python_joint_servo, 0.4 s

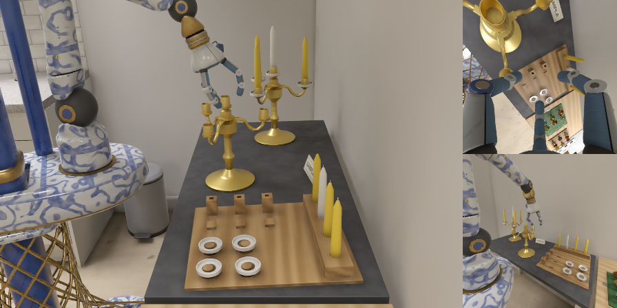R joints 30 -6 10 119 -5 46 56, 434 -154 308, 31 -20 -93, 25 -93 29, 66, tips 0 -41 146, 36 21 146, -36 20 146. Torso joints 536. Base. Camera 74 -1270 653, 29 87 -40, 94 -34 -6
arm.servo_j([0.525, -0.105, 0.175, 2.077, -0.095, 0.798, 0.981])
arm.gripper.move(0.066)
arm.move_thumb(0.000, -0.041, 0.146)
arm.move_index(0.036, 0.021, 0.146)
arm.move_middle(-0.036, 0.020, 0.146)
torso.move(0.536)
base.move(0.000, 0.000, 0.000)

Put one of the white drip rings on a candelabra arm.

arm.servo_j([0.586, -0.098, -0.066, 2.365, 0.092, 0.297, 0.847])
arm.move_index(0.035, 0.021, 0.146)
